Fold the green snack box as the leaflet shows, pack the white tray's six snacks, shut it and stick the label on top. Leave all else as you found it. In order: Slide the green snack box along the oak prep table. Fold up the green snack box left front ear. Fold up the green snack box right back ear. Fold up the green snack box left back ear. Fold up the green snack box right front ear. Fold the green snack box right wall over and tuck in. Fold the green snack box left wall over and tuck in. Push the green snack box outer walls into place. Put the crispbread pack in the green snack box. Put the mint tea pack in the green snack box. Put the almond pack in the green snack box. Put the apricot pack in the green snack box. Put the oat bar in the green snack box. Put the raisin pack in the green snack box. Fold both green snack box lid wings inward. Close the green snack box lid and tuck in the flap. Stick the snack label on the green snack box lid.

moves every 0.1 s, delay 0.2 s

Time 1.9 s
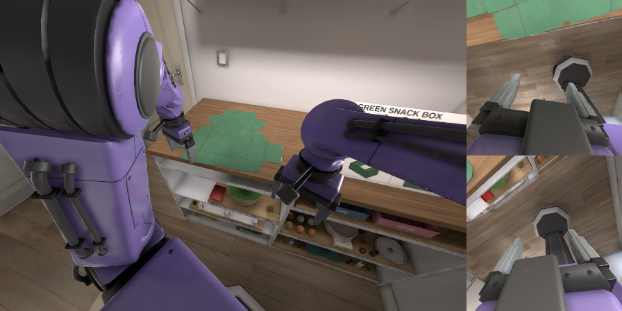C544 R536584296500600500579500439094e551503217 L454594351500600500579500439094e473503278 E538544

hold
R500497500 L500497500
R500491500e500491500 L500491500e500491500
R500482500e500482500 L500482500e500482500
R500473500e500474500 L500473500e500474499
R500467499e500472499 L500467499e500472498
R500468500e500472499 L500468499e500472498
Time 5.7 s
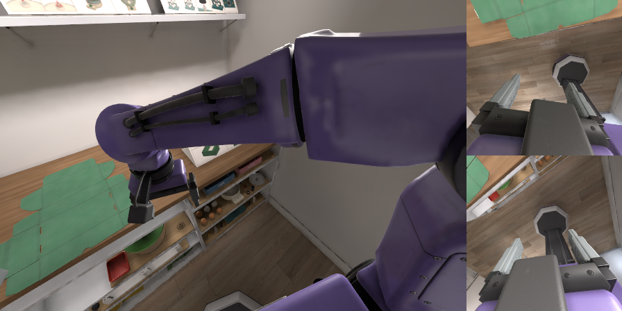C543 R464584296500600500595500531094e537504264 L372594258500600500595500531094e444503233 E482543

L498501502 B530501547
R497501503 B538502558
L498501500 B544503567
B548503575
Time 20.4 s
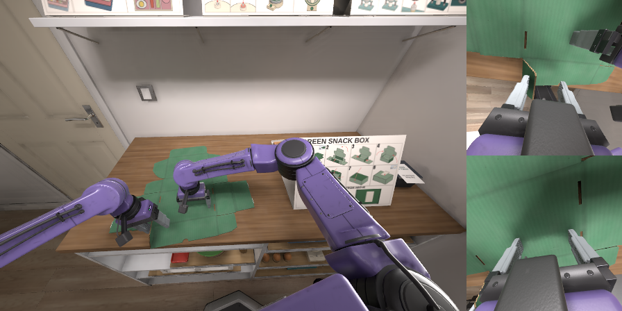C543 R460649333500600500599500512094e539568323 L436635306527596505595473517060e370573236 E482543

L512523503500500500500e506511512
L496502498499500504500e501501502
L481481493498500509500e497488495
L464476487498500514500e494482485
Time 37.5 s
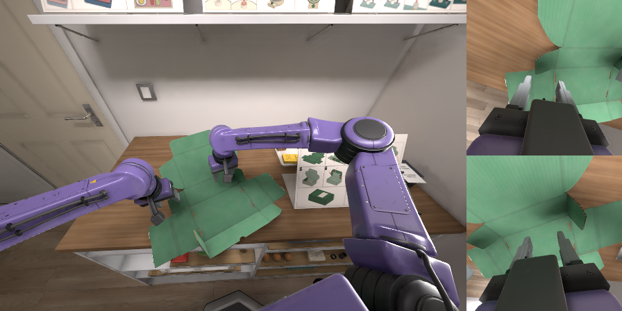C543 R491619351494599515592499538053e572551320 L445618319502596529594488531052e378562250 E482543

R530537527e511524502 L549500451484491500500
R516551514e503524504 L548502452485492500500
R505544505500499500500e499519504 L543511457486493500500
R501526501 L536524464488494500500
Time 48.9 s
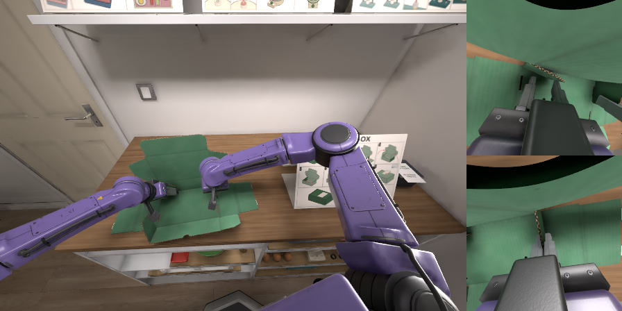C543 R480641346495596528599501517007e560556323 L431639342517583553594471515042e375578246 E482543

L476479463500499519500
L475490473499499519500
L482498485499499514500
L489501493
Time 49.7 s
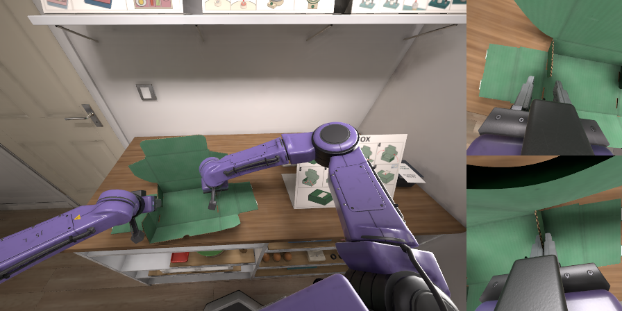C543 R480642346495596528599501517007e560556323 L422631325492584553599499517042e370572236 E482543

L501505496
L503511486
L505516476500499500500
L506519470
L505524474
L503532484499499500500
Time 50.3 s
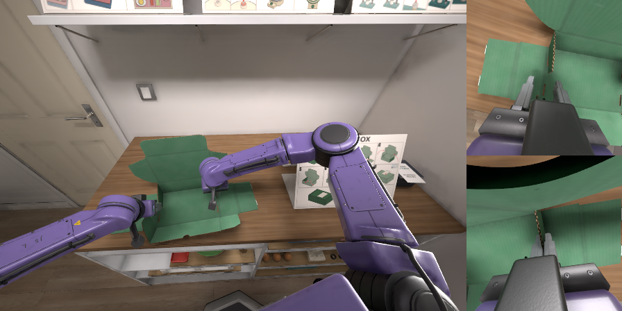C543 R480642346495596528599501517007e560556323 L423633322491585553599500517042e370573234 E482543

L500531500
L497520515e504510512
L495507526
L494501533
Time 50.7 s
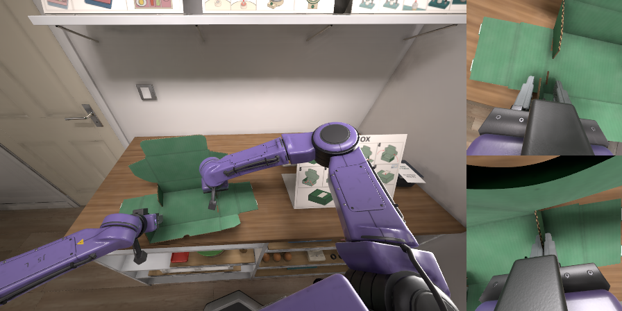C543 R480642346495596528599501517007e560556323 L424642315491585552598500518042e369576232 E482543

L493503539
L493507540
L493512537
L494516533
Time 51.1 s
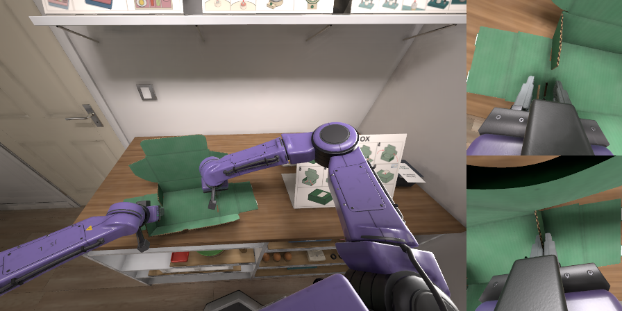C543 R480642346495596528599501517007e560557324 L422641324491585552598500518042e371576238 E482543

L495516525
L497513515
L498510507503500501460
L499508502503500501460
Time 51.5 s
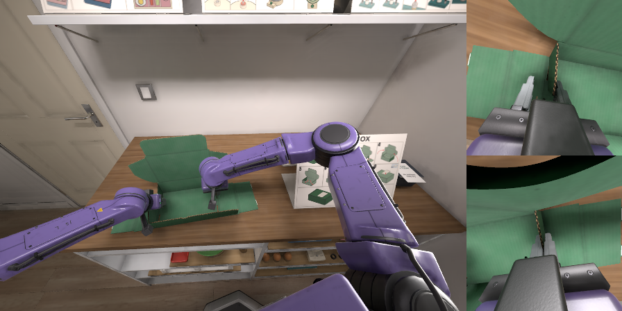C543 R480641346495596528599501517007e560556323 L420643335491586550598500518042e374576244 E482543

L499507501503500501463
L498508500502500500500
hold
hold
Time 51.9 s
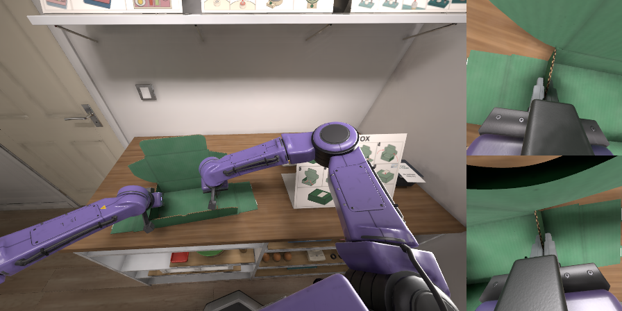C543 R480642346494596528598501517007e560556323 L420643336490585551598501518007e374576246 E482543

hold
hold
R501507501499500499516
hold
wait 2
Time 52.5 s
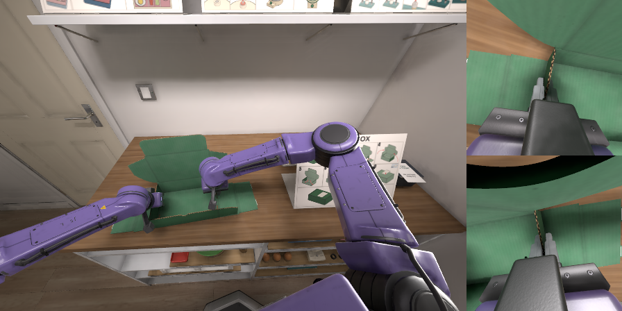C543 R480642345495596528598500517023e560557323 L420643336491585551599500517007e374576245 E482543

R500490495499500500508
R502472486497500500500e510486496
R505455478495500499500e515477493
R509446472492499498500e518473490
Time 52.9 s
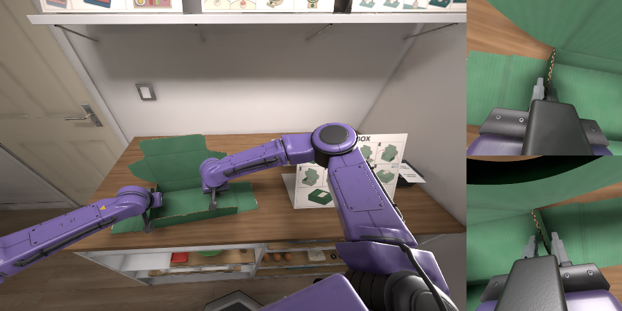C543 R481643345495596527598500517031e560557323 L420643336491585551598500517007e374576245 E482543

R514451466489499500500e525476489
R521465457487499503500e537486488
R528480449486499506500e547497488
R532491443485499508500e553505486
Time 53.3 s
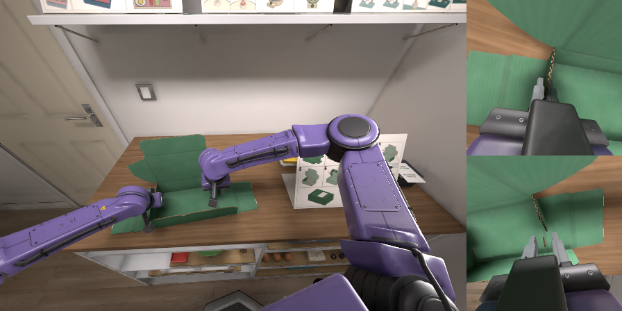C543 R483628337495598520598501518031e565549321 L420644336491585551598500517007e374576245 E482543

R531503446486499508470e550511486
R526519454487499507500e541520490
R518536468491499505500e526525496
R508552485e510528504
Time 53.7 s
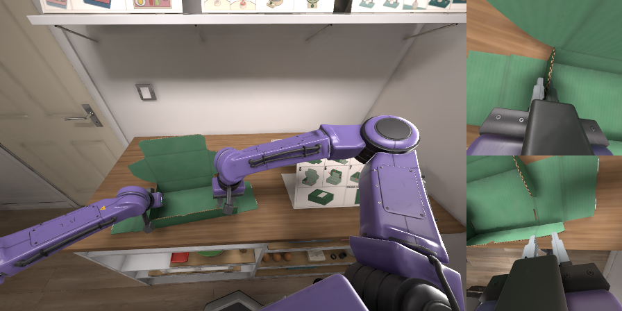C543 R493623320487599505598512518019e581549316 L420644336491585551598500517007e374576245 E482543

R502550502497500501500e499525507
R501535518e499517505
R500516531e499511503
R497505540e497506503
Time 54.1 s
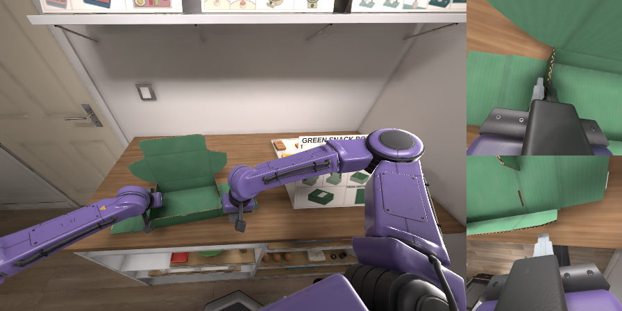C543 R498636313483598498597517518000e587557316 L420643336491585551598500518007e374576245 E482543

R489501543e489503506
R478501541e478502510
R468501533e467502513
R459500523e459502514
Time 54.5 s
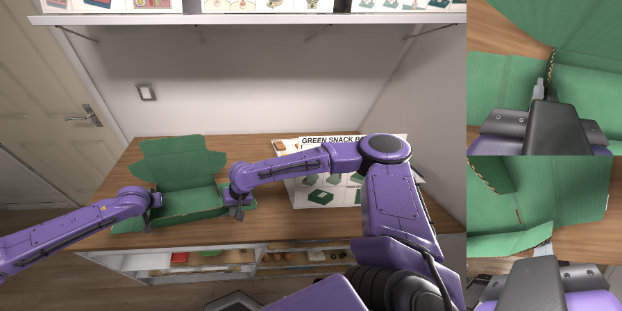C543 R497640324483598497597518518000e585560318 L420644336490585551598500518007e374576245 E482543

R455500509e458500512
R454500496e457500510
R459500484
R466500476
